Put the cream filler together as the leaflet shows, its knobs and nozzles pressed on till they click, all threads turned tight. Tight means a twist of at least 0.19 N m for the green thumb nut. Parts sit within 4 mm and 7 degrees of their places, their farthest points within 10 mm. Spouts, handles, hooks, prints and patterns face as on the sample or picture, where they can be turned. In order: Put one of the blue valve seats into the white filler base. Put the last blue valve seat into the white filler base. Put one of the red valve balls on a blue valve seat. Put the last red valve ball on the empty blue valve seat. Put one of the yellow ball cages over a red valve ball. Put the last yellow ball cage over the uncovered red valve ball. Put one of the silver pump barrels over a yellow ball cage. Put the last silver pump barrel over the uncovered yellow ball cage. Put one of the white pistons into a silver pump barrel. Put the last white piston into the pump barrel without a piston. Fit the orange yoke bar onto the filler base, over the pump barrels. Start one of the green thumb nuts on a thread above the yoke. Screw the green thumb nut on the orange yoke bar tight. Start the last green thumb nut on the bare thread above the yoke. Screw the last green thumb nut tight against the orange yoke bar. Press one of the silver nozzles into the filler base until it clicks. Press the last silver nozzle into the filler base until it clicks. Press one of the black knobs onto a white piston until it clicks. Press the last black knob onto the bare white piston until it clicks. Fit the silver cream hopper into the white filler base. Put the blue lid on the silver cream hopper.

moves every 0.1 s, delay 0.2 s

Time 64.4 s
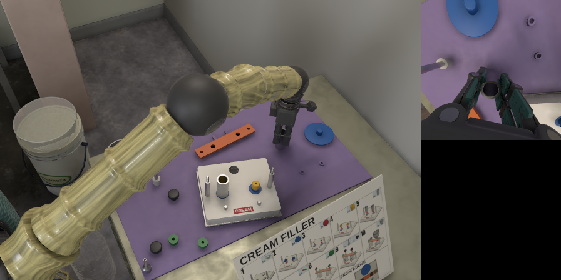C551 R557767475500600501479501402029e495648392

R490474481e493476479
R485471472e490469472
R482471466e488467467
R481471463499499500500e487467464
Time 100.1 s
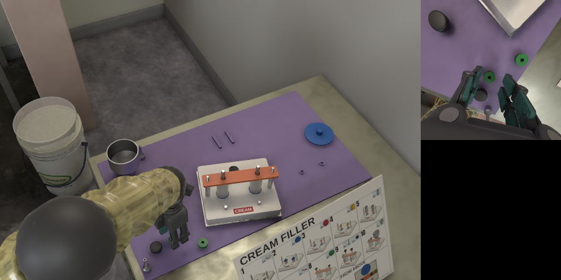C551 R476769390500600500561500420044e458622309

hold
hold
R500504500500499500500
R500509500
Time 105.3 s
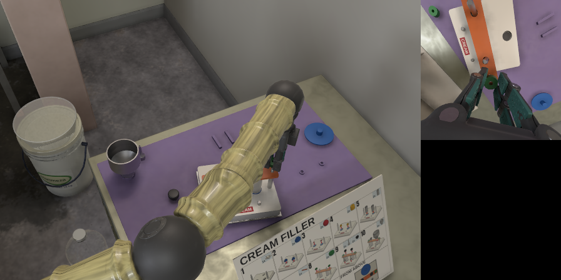C551 R544740430499600500535500594024e484664326

hold
R499499500
hold
hold
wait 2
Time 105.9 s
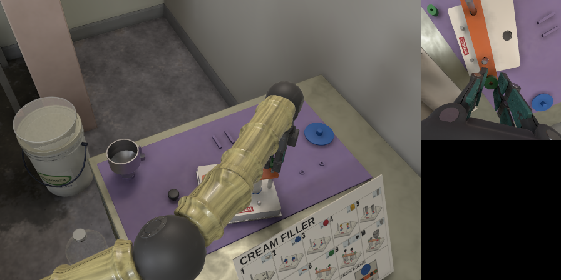C551 R544740430500600500535500594024e485664327

R499499500
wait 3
R501500499
R501501498
R501502498
R500503500
R499504500
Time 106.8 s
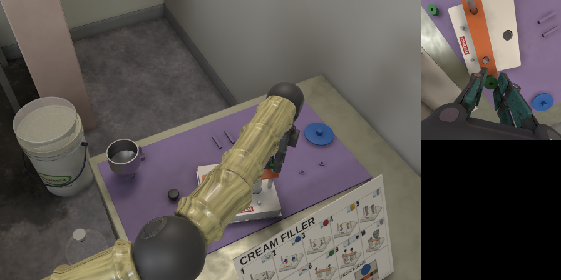C551 R544740429500600500535500594024e485664327

R499505500
R500508500
R500510500
R499507501
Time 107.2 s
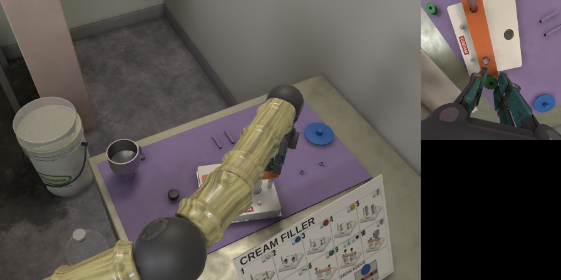C551 R544742429500600500535500594024e485665326

R499503500
R499500500e502503498
hold
hold
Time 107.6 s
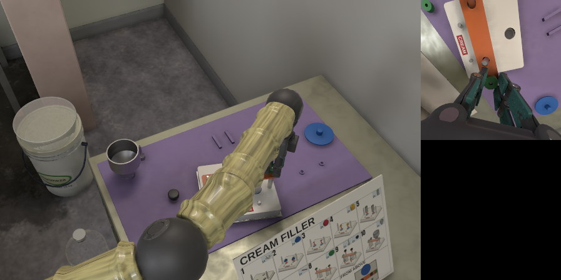C551 R544746429500600500535500594024e485666327

hold
R499499501500523499500
R499499501500545500500
R499499501500553500500e494490506
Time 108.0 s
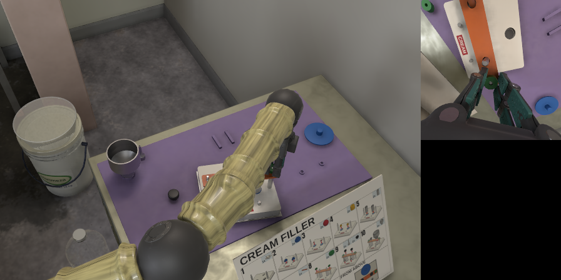C551 R544746429500600500535500594024e486667326

R499499501500553499500
R499499500500554500500
R499499500500554500500e492489508
R499499501500554500500
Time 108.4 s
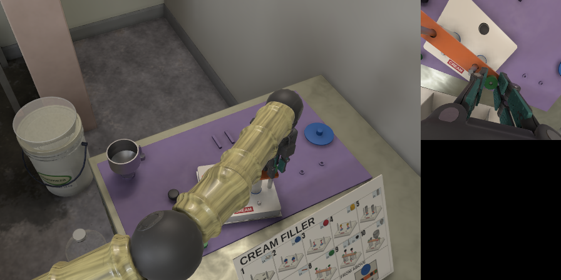C551 R544746429500600501589500546024e483662329

R499499501500554500500
R499499501500554500500e491488511
R500499501500554500500
R500499500500554500500e490489512
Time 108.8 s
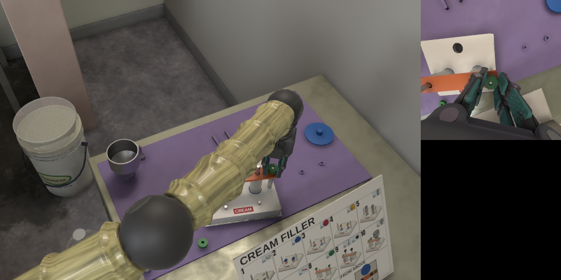C551 R544746430500600501594501467024e479657333

R500499501500554500500
R500499501500554500500e489489513
R500499501500554500500
R500499500500553500500
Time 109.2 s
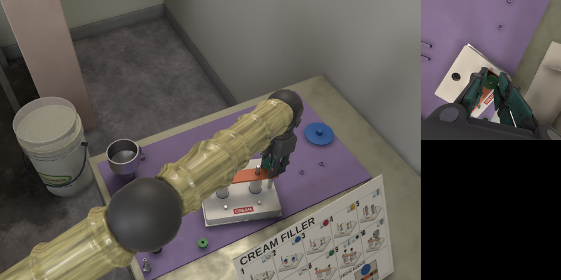C551 R544746430500600501542501409024e475652338

R500499500500554500500e487491516
R500499500500554500500
R500499500500554500500
R500499500500554500500e486493518
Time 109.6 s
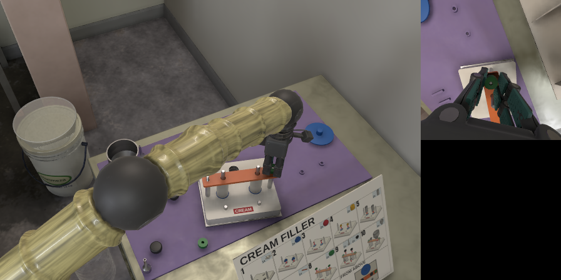C551 R544746430500600501463501407024e469647345

R500499500500554500500
R501499500500554500500
R501498500500550500500e486496518
R501498500499531500500
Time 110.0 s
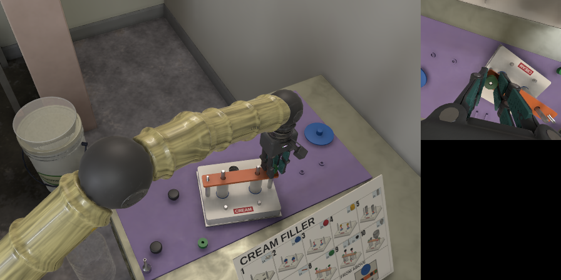C551 R544746430500600501407500464024e463644352

R501498500499511500500
hold
hold
R501498500500499500511
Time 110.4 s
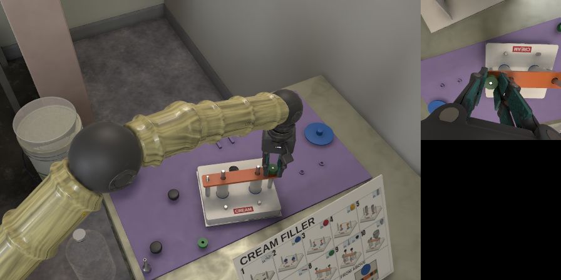C551 R544746430500600501401500511024e458643358

hold
hold
hold
R499498500500499500500
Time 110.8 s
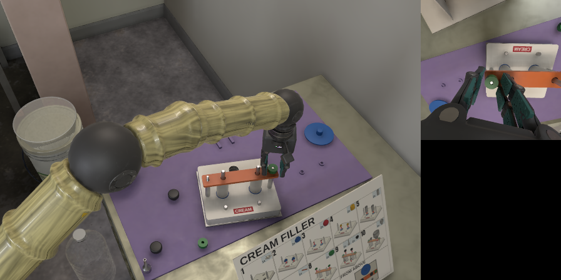C551 R544746430500600501401500511035e459643358

R499487500500493500500
R499477500500484500500
R499481500500468500500
R500493500500454500500e514503481
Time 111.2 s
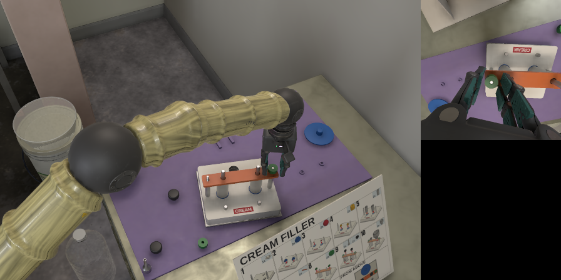C551 R544744430500600501400500506035e458642357

R501501500500447500500e517507479
R501502500500445500500
R499500501500445500500
R498498502500445500500e516509482
